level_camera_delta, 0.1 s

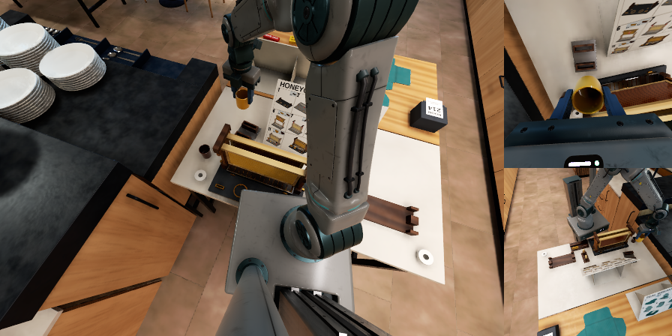R -33 512 507, 0 100 -1, 88 0 -48, 50. Base. Head 8 66. Camera 1600, 0 91 41, 100 0 0

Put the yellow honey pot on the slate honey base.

R486483453500499500490 B500500500 E499499
